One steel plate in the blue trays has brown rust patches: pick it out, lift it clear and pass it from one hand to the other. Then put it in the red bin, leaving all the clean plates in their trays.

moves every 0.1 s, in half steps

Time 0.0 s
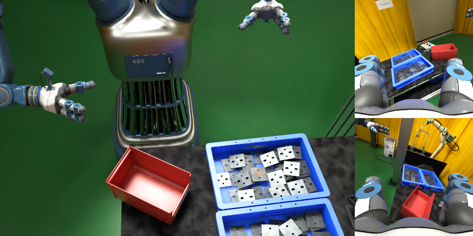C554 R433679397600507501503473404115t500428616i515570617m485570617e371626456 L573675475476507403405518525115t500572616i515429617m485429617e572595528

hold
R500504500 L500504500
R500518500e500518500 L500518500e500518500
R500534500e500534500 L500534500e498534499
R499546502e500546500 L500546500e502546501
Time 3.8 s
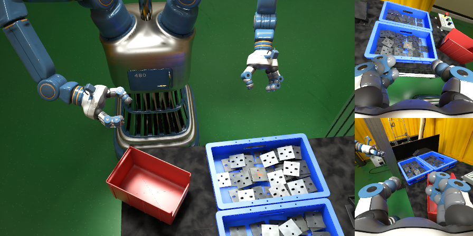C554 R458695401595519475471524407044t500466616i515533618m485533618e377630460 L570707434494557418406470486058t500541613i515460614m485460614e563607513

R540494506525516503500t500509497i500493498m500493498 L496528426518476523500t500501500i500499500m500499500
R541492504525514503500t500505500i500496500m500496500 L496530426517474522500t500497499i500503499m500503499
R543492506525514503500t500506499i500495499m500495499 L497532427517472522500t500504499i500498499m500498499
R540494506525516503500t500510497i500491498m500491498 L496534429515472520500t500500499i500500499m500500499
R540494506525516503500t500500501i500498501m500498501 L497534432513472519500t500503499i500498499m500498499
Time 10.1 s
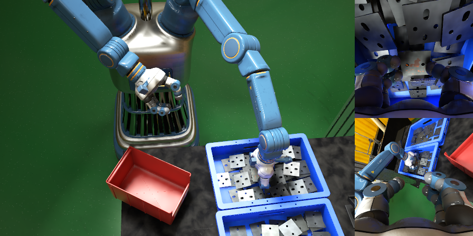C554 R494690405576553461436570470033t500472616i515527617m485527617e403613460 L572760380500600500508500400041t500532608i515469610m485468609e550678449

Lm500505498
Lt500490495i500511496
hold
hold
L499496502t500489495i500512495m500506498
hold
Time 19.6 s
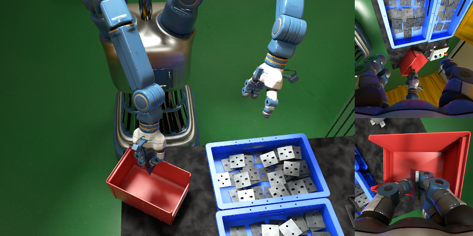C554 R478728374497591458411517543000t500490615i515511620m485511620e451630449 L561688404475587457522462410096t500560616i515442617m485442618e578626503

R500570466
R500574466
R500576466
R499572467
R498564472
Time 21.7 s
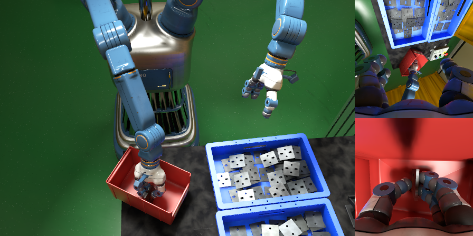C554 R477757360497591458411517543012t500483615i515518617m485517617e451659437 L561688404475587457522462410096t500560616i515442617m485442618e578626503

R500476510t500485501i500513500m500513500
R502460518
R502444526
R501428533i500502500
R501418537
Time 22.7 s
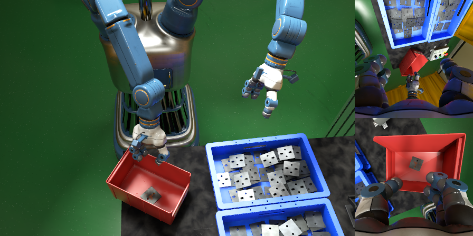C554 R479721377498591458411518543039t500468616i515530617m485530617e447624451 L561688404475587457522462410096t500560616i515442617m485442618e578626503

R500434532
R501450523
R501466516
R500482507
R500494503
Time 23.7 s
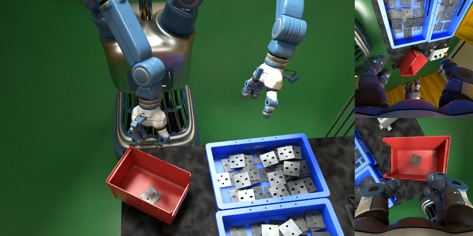C554 R479709382497591458411517543040t500468616i515530617m485530617e443615457 L561688404475587457522462410096t500560616i515442617m485442618e578626503

hold
hold
hold
hold
hold
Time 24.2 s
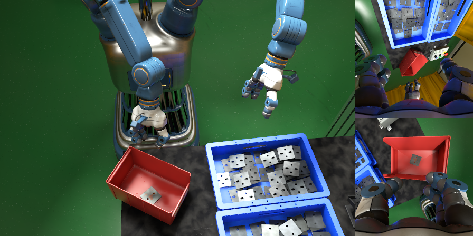C554 R479709382497591458411517543040t500468616i515530617m485530617e443615457 L561688404475587457522462410096t500560616i515442617m485442618e578626503

done
